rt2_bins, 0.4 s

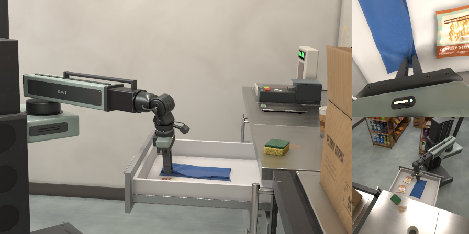R 271 -570 20, 20 8 -98, -75 -63 -21, 14. Camera -856 -1952 593, 63 75 -21, 77 -64 3

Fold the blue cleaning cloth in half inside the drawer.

0 120 125 128 108 127 125 222
